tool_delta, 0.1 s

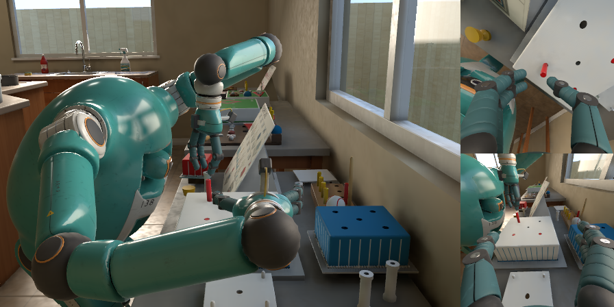R 45 263 692, 0 14 99, 100 0 0, 126, tips 0 -73 145, 12 72 146, -12 71 147. L -65 290 973, -7 100 6, 57 9 -81, 32, tips 0 24 145, 12 -25 147, -12 -24 147. Base. Camera 474, 0 26 97, 100 2 0

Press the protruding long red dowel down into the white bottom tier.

R500500500t500500500i500499500m500500500 L499494508503503500499t500500500i500501500m500501500 B500500500
